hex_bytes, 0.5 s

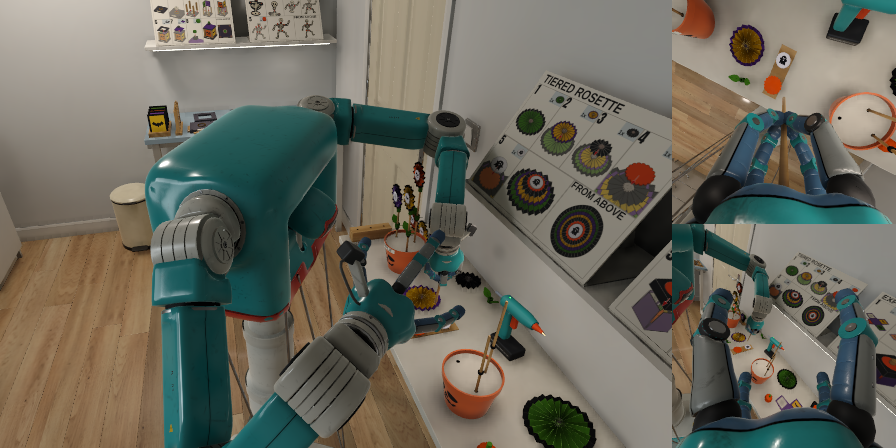R 99 376 481, 51 7 86, 79 37 -49, 126, tips 0 -73 123, 72 0 123, 0 72 123, -72 0 123. L 259 695 892, 12 94 32, 99 -9 -13, 1, tips 0 6 123, 7 0 123, 0 -9 123, -8 0 123. Base. Camera 953, 1 52 85, 100 -1 0

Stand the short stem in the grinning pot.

8008008008008008000008008008008008008008008008008008008003E5A217EA6FB596B4AFFF7F37EE7F07D48007DF8008277E782E8007EE800800800
